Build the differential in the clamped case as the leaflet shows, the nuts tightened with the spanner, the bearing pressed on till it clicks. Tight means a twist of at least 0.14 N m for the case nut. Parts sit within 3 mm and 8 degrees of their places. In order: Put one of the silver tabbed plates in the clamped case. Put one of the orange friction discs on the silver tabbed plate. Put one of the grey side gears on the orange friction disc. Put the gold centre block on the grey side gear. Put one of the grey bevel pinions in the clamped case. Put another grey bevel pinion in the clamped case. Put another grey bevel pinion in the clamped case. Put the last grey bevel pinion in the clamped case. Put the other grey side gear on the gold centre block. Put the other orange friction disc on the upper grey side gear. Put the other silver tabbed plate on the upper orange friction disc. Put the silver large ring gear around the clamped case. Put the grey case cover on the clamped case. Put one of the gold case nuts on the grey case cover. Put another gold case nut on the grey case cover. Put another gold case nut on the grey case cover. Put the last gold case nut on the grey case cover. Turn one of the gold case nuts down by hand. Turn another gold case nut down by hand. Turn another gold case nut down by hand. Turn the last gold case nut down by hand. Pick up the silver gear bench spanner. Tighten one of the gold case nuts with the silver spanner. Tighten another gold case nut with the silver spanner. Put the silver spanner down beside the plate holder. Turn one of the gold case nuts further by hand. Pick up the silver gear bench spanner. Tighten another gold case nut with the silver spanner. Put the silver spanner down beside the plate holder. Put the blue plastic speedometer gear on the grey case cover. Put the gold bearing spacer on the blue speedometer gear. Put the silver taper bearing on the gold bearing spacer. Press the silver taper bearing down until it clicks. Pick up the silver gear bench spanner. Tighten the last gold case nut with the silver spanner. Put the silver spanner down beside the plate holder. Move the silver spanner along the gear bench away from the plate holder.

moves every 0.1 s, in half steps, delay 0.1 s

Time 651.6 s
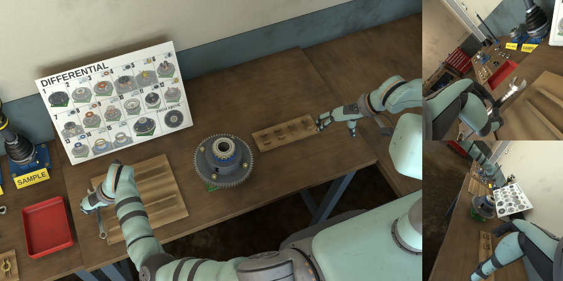C558 R582738407500600500403500526081t513492604i518586605m504586605e677683394 L412783372496600505594502534003t514473590i515452591m506463555e467732309

L555498507504496496500
L549502504503496497500
L532508503502498496500
L514516501
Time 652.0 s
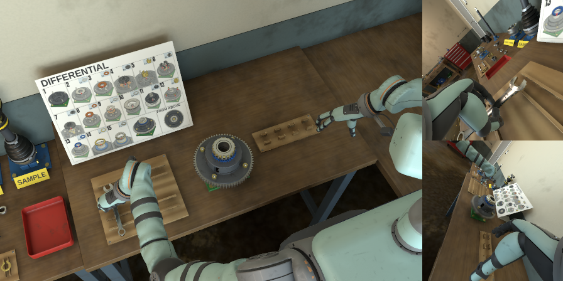C558 R582738407500600500403500526081t513492604i518586605m504586605e677683394 L423784374499600507593498537003t514473590i515452591m506463555e472737308

L503518500
L501514499
L500508497
hold
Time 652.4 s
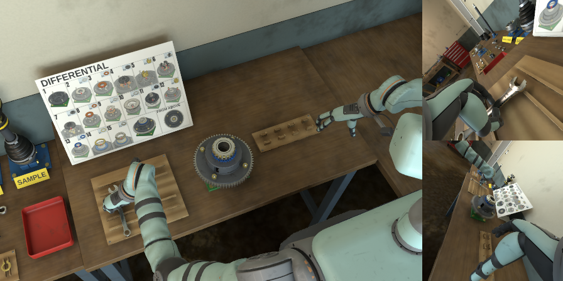C558 R582738407500600500403500526081t513492604i518586605m504586605e677683394 L424788374500600507593497537003t514473590i515452591m506463555e472737309

L501496499
hold
Lt500497499i500503499
Lt500499500i500501500
